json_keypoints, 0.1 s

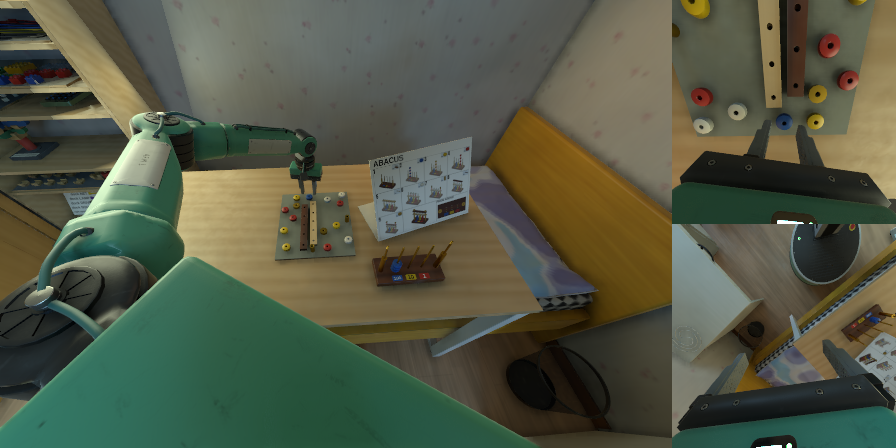R 375 -418 463, 0 0 -100, 0 100 0, 110. L 661 430 50, -1 0 -100, -34 94 1, 37. Base. Head 27 51. Camera 122 34 658, 56 29 -78, 45 -89 0
{"right": {"points": [375.2, -417.7, 583.5, 375.0, -482.6, 463.4, 374.9, -352.6, 463.5]}, "left": {"points": [661.7, 429.5, 170.5, 651.1, 456.8, 50.7, 670.2, 403.4, 50.3]}, "base": [0.0, 0.0, 0.000], "head": [0.470, 0.889]}

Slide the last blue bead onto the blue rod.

{"right": {"points": [375.3, -417.4, 583.5, 375.2, -482.3, 463.4, 375.1, -352.3, 463.6]}, "left": {"points": [661.3, 428.8, 155.1, 650.7, 456.2, 35.3, 669.8, 402.8, 34.9]}, "base": [-0.1, 0.1, 0.000], "head": [0.467, 0.888]}
